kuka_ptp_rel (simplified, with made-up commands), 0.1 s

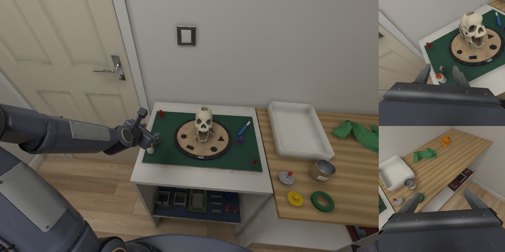R joints 98 -22 -1 128 70 47 75, 164 -552 295, 59 -50 -64, -65 -76 -1, 110. L joints 7 19 3 127 10 -15 121, 508 212 188, 74 -14 -66, -43 -85 -30, 56. Torso joints 533. Base. Head 6 48. Camera 50 8 745, 66 7 -74, 10 -99 0

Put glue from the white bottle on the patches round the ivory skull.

R: PTP_REL {A1 -0.03, A2 0.06, A3 -0.01, A4 0.07, A5 0.11, A6 -0.07, A7 -0.16}
L: PTP_REL {A1 4.37, A2 4.12, A3 2.05, A4 1.82, A5 -4.31, A6 -9.11, A7 4.29}
